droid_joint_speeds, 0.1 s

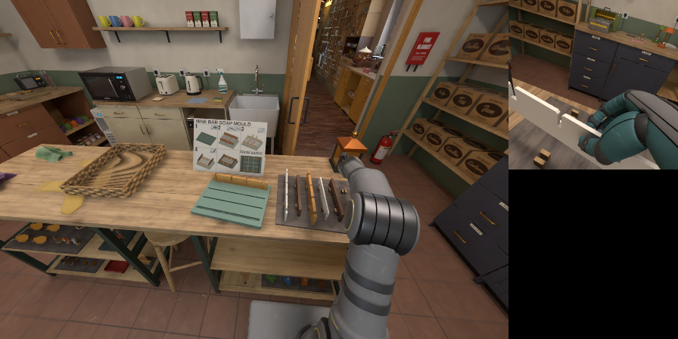R joints 9 28 -9 88 -46 39 120, 588 -232 141, 51 -3 -86, -7 -100 0, 1, tips 14 34 102, 18 48 103, 3 47 100. Torso joints 522. Base. Head 5 39. Camera 25 165 645, 78 6 -63, 8 -100 0

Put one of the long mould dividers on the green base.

[-0.11, -0.16, 0.03, 0.23, -0.08, -0.14, -0.01, 1.00, 0.000, 0.000, 0.000, 0.000, 0.000, 0.000, 0.000, 0.000, 0.000, 0.000, 0.000, 0.000, 0.00, 0.00, 0.00]
